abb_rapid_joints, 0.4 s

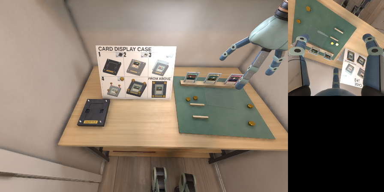R joints 14 -4 83 3 90 -104, 379 -84 329, 0 0 -100, 0 100 0, 142, tips 0 -82 147, 71 41 147, -71 41 147. Torso joints 167. Base. Camera 55 216 570, 62 5 -79, 8 -100 0
MoveAbsJ [14.3,-4.4,83.3,2.7,90.3,-104.0], vmax, fine, tool0;
g_MoveTo 142.1;
Set_thumb [0.0,-81.8,146.7];
Set_index [70.7,40.8,146.8];
Set_middle [-70.7,40.7,146.7];
Set_torso [167.2];
Set_base [0.0,0.0,0.0];

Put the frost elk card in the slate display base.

MoveAbsJ [14.6,-4.3,83.3,2.8,90.3,-104.3], vmax, fine, tool0;
Set_base [6.1,55.3,-0.1];
